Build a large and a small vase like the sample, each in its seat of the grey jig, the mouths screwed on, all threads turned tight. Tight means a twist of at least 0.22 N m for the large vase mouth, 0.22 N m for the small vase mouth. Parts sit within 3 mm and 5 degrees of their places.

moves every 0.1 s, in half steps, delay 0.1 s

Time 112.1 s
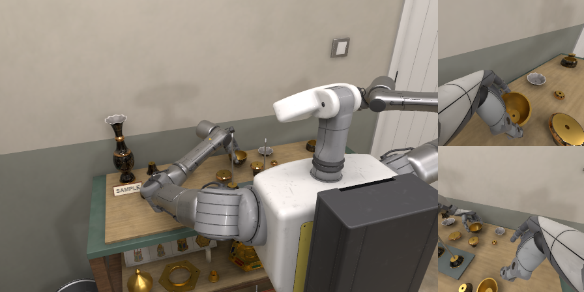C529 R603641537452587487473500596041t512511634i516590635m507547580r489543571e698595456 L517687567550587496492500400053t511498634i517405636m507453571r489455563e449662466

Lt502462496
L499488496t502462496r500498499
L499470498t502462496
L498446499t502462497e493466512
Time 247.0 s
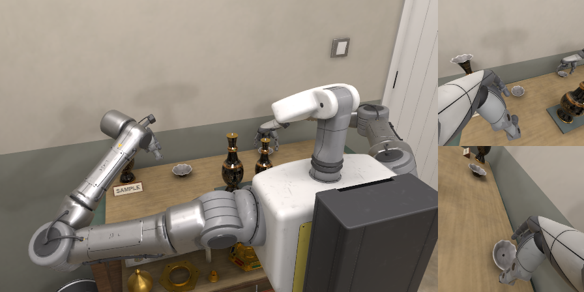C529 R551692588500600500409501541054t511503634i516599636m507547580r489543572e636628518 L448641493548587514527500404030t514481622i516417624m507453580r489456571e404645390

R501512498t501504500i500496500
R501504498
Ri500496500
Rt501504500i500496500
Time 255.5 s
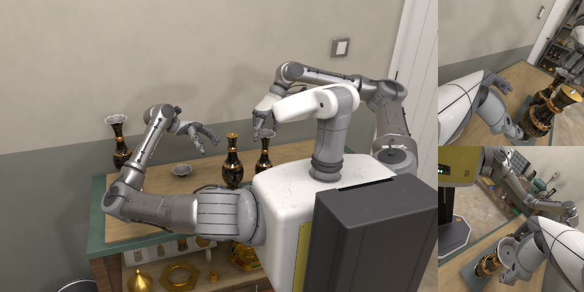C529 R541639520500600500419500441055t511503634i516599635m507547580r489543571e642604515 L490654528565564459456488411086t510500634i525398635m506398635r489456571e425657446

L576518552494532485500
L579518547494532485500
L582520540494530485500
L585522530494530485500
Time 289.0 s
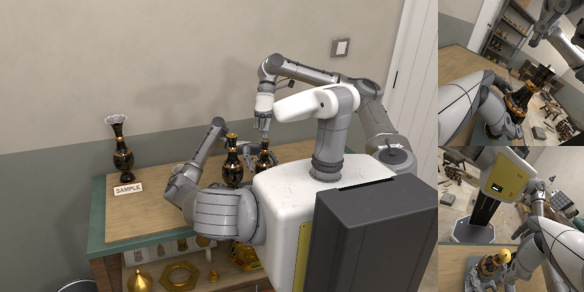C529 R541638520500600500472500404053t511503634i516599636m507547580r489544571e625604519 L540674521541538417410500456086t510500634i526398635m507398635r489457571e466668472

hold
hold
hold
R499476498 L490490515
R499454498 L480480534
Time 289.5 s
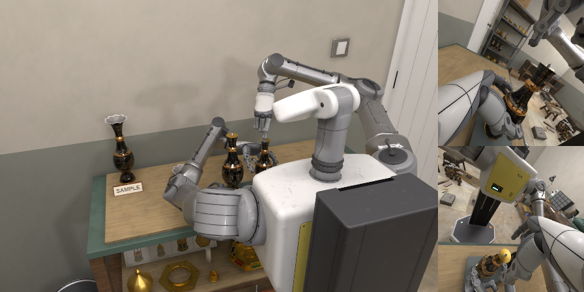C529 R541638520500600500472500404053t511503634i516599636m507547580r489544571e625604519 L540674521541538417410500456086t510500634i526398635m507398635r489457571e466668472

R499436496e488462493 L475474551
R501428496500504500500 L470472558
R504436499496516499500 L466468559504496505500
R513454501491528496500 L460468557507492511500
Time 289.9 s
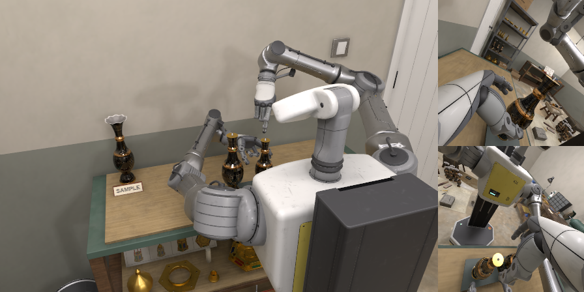C529 R541626520500600500471500404053t511503634i516599636m507547580r489544571e623597518 L535669532541537417410500456086t510500634i526398635m507398635r489457571e471658479

R526476503491534496500 L441474541511486518500
R536490504491534496500 L423482521515480523500
R538502504489534497500 L410490498517476524500e406502466
R538510504489536497500 L407496480515476525500
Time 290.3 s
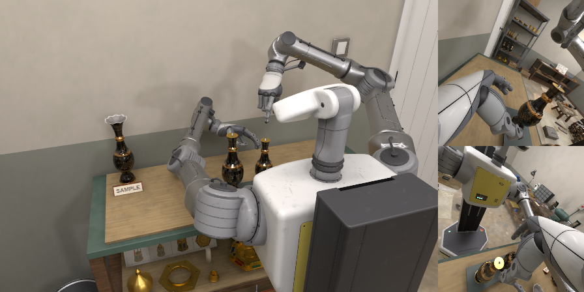C529 R548620521501600492447494415053t511503634i516599636m507547580r489544571e634595515 L520665542545550426417492445086t510500634i526398635m507398635r489457571e462648479

R540514503489536499500 L411502464515478525500
R543516505489534499500e559508482 L417504456515478525500
R541516505489534497500e556504478 L422502449515478523500
R538518504489534497500 L424502444515478523500
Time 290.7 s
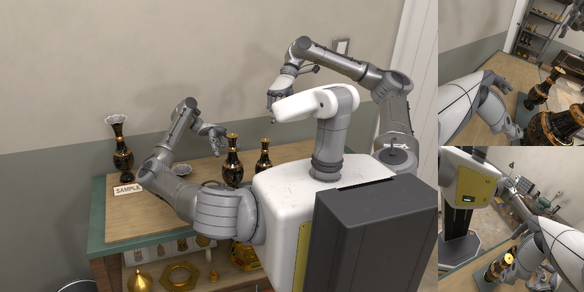C529 R556623522500599483426489433053t511503634i516599636m507547580r489544571e649596510 L502666535545567441430485430086t510500634i526398635m507398635r489457571e439652463

R538520504491534496500 L426504442515478523500
R541518505491536496500 L427504439515478523500
R541518505489536499500 L431504436513478523500
R541518505489534499500 L432504436513478523500
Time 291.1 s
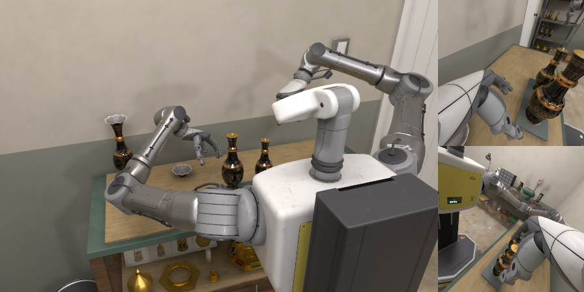C529 R564627523498597477413487453053t511503634i516599636m507547580r489544571e658597505 L487667525542579455445483418086t510500634i526398635m507398635r489457571e425652448

R541520505489534497500 L434504435515478523500
R541518505491534496500e546498464 L434502433515478525500
R543518505491536496500e545494461 L436502433513478525500
R542516503489536497500e543496461 L438502432513480523500
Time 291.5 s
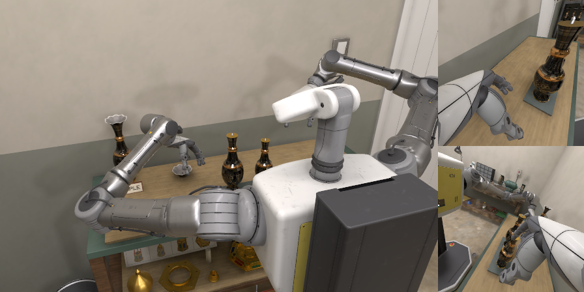C529 R572632524492595470403485479053t511503634i516599636m507547580r489544571e670598498 L472669512533590472463485408086t510500634i526398635m507398635r489457571e412650427

R542516503489534499500 L438504434513480523500
R543516505491534498500 L436502435513478523500
R543516507491534496500 L436504435513478523500
R543516505491534496500 L437502437513478523500
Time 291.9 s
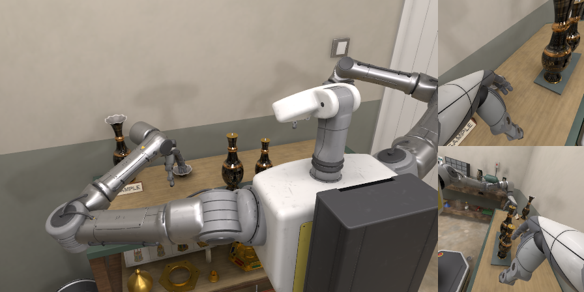C529 R582636526484592465401487510053t511503634i516599636m507547580r489544571e682597485 L456670497517598488484491402086t510500634i526398635m507398635r489457571e404642398

R543516505491536496500 L443502445512480522500
R543514505491536496500 L452502453510484520500
R543512505489534497500 L461502465506488515500
R545514504489534499500 L473502476505492509500
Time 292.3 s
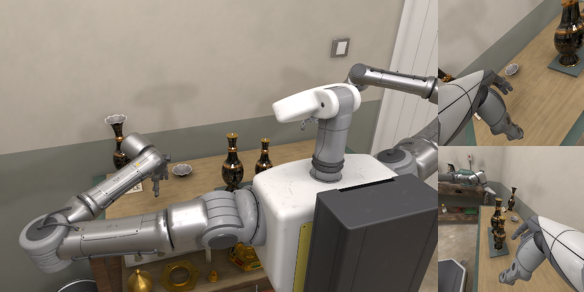C529 R590639527478590463406491533053t511503634i516599636m507547580r489544571e687596478 L444670487504600498497498400086t510500634i526398635m507398635r489457571e403636384

R545514504491534496500 L486502487502496506500
R542510503491534496500
R538510502491530498500 L499498498
R534508503493526498500
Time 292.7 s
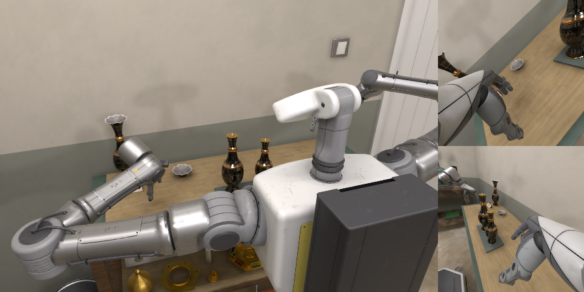C529 R600642528469588463419497559053t511503634i516599636m507547580r489544571e694594466 L440671484500600500501500400086t510500634i526398635m507398635r489457571e403633379

R525506501495520497500
R516504500498514499500
hold
R504498499499502498500
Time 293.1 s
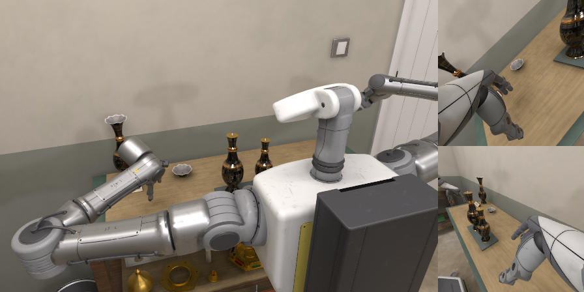C529 R605643529465587464428500569053t511503634i516599636m507547580r489544571e695593462 L440671484500600500501500400086t510500634i526398635m507398635r489457571e403633379

R501498498
R499498498500500500500
hold
B493500500
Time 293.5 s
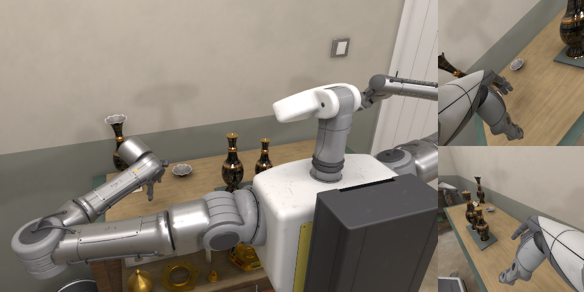C529 R605643529465587464428500570053t511503634i516599636m507547580r489544571e695593462 L440671484500600500501500400086t510500634i526398635m507398635r489457571e403633379

B482501500
B470501500
B458501500
B449502501
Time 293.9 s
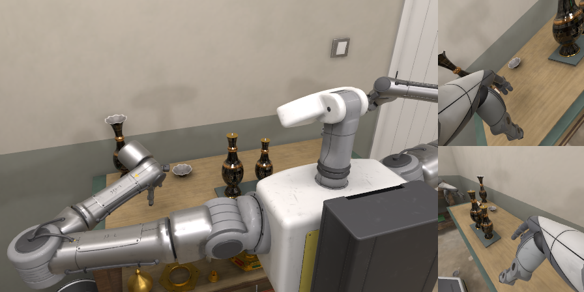C529 R608643517465587464428500570053t511503634i516599636m507547580r489544571e699593449 L443671473500600500501500400086t510500634i526398635m507398635r489457571e406633367

B442503501
B438502500
B436502500
B437502500
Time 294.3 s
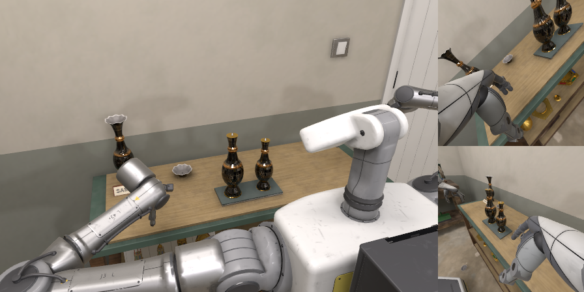C529 R613643495466587464428500570053t511503634i516599636m507547580r489544571e703593431 L449671450500600500501500400086t510500634i526398635m507398635r489457571e411633348

B441502500
B448502501
B457502501
B468501500
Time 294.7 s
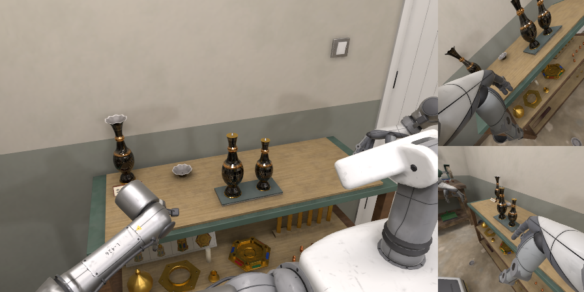C529 R619643471465587464428500569053t511503634i516599636m507547580r489544571e709594407 L454671426500600500502500400086t510500634i526398635m507398635r489457571e417634323

B480501500
hold
hold
hold
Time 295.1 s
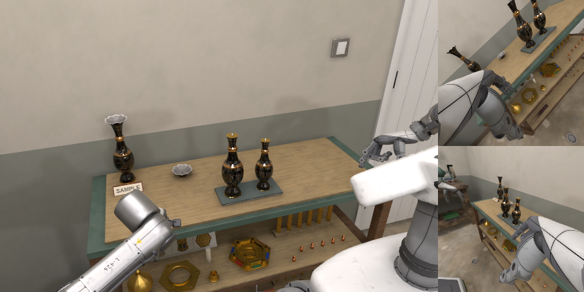C529 R620643464465587464428500569053t511503634i516599636m507547580r489544571e711594398 L456671419500600500502500400086t510500634i526398635m507398635r489457571e419634314

hold
hold
R502496493
hold
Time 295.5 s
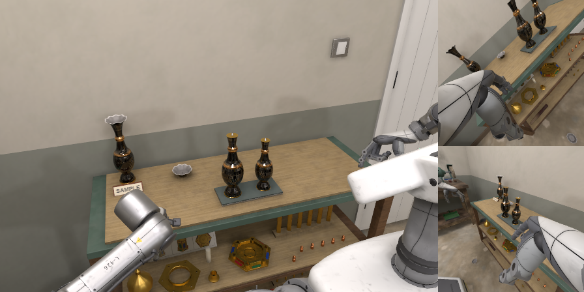C529 R620643464465587464428500569053t511503634i516599636m507547580r489544571e711593398 L456671419500600500502500400086t510500634i526398635m507398635r489457571e419633314

hold
hold
Lt500501500i498498500m499508499
Lt499505500i495495500m498526490
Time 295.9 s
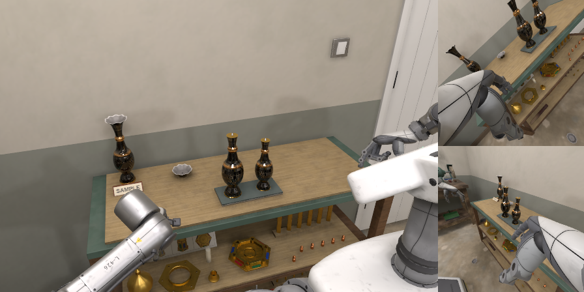C529 R620643464466587464428500569053t511503634i516599636m507547580r489544571e711593398 L456671420500600500502500400086t510500634i526398635m507398635r489457571e419633314

Lt499508500i493492500m499547469
Lt499508499i493492499m501544453
Lt499505499m503525462
hold
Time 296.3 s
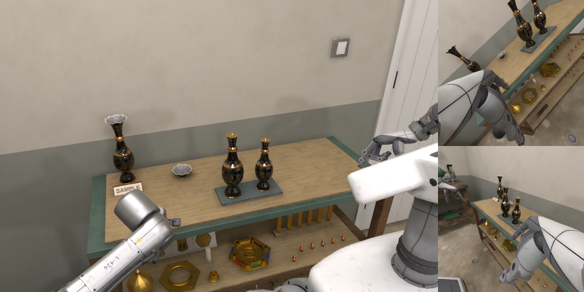C529 R620643464466587464428500569053t511503634i516599636m507547580r489544571e711593398 L456671419500600500502500400073t509508634i518388635m507450596r489457571e419633314

Lm500502492
Lm500500494
hold
R501502498 L501502498m500500498
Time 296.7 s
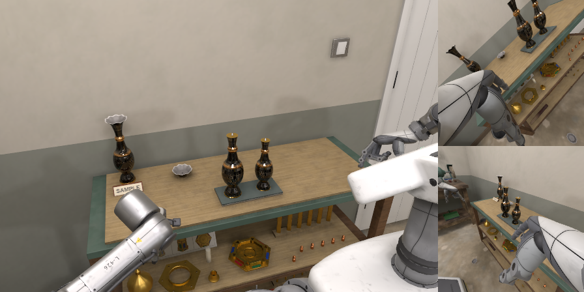C529 R620643464466587464428500569053t511503634i516599636m507547580r489544571e711593398 L456671419500600500502500400073t509510633i517389635m507453581r489457571e419633314

R501508498e499510502 L501508498e501512502
R499516498e499520502 L499516498e501520502
R499522498e499526502 L499522498e501526502
R499526498e499530502 L499526498e501530502
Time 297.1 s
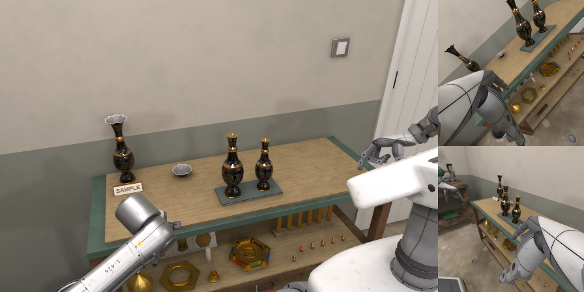C529 R620647464466587464428500569053t511503634i516599636m507547580r489544571e711597398 L456674419500600500502500400073t509510633i517389635m507453580r489457571e419637314

R501532498e499538502 L501532498e501536502
R501540498e499544502 L501540498e501544502
R501544498e499548504 L499546498e501548502
R499548498e499546504 L499550498e501550502
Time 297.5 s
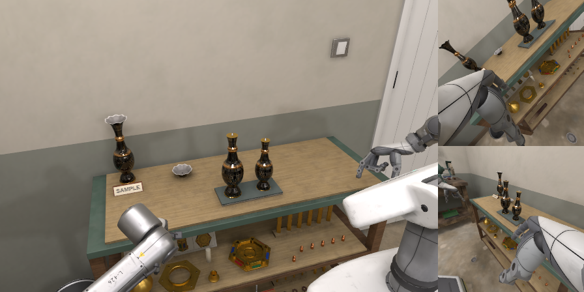C529 R620654464466587464428500569053t511503634i516599636m507547580r489544571e711603397 L456682419500600500502500400073t509510633i517389635m507453580r489457571e419643314

R499552498e499544504 L501552498e501552502
R499546498e499544504 L501546498e501548502
R501540498e499542502 L499538498e501542502
R501540498e499542502 L499540498e501544502
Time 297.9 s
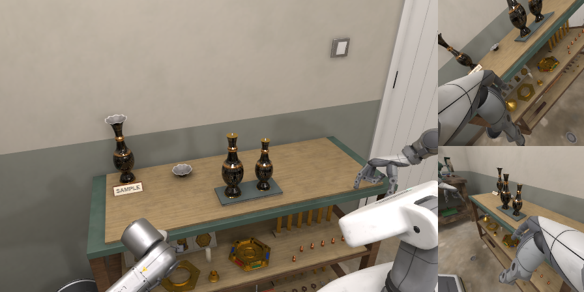C529 R620665464466587464428500569053t511503634i516599636m507547580r489544571e711613398 L456693419500600500502500400073t509510633i517389635m507453580r489457571e419654314

R501542498e499544502 L501542498e501546502
R499542498e499544504 L501542498e499546504
R499538498e499542502 L499538498e499542504
R501540498e499544502 L499540498e499542502
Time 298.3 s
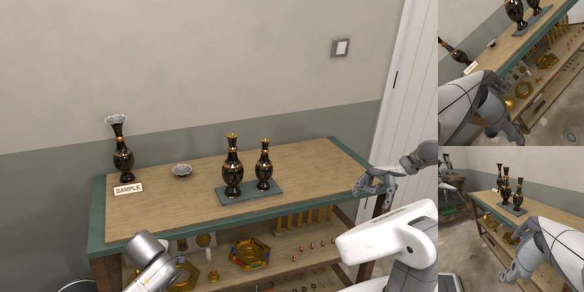C529 R620675464465587464428500569053t511503634i516599636m507547580r489544571e711622398 L456702419500600500502500400073t509510633i517389635m507453580r489457571e419663314

R501542498e499546502 L499542498e499546502
R500544500e499546504 L502544499e501548504
R500540500e499542504 L500540500e501544504
R501538498e499540502 L499538498e501540502
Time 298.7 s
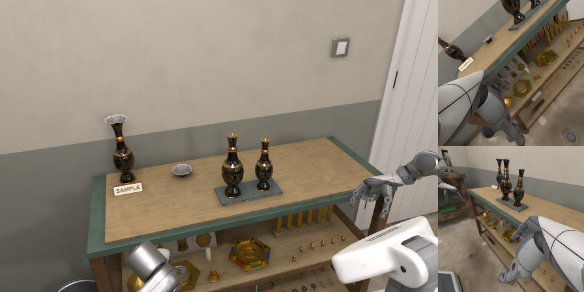C529 R620684464465587464428500569053t511503634i516599636m507547580r489544571e711632398 L456712419500600500502500400073t509510633i517389635m507453580r489457571e419673314

R501536498e499542502 L499538498e501542502
R499538498e499542502 L501538498e501542502
R499542498e499544502 L501542498e501544502
R499544498e499546502 L499544498e501546502
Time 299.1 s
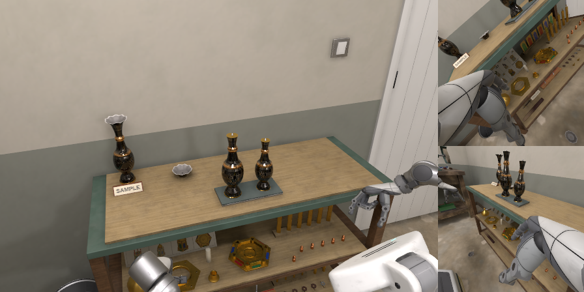C529 R620693464465587464428500569053t511503634i516599636m507547580r489544571e711640398 L456720419500600500502500400073t509510633i517389635m507453580r489457571e419681314

R501542498e499546502 L499542498e501546502
R499542498e499546502 L499542498e501546502
R499544498e499546502 L501544498e501548502
R499544498e499546502 L502544499e501548502
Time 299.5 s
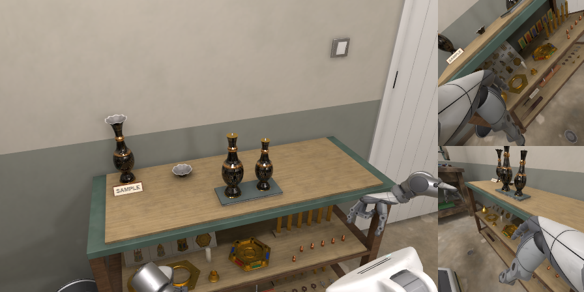C529 R620703464465587464428500569053t511503634i516599636m507547580r489544571e711650398 L456730419500600500502500400073t509510633i517389635m507453580r489457571e419691314

R502544499e499546502 L500544500e501548502
R502544499e501546502 L499542498e501546502
R501540498e501544502 L499540498e501542502
R499538498e499540502 L499538498e501540502
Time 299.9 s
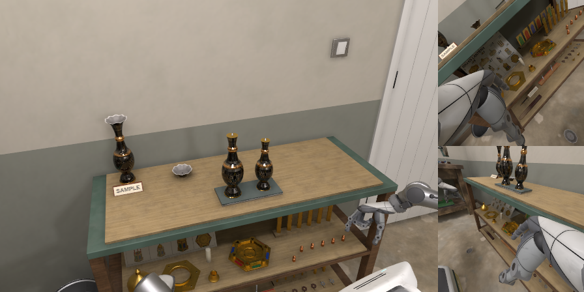C529 R620713464465587464428500569053t511503634i516599636m507547580r489544571e711660398 L456740419500600500502500400073t509510633i517389635m507453580r489457571e419701314

R499538498e499542502 L499540498e501544502
R499542498e499544502 L501544498e501546502
R502542499e499544502 L502540499e501544502
R500540500e499544502 L500540500e501544502
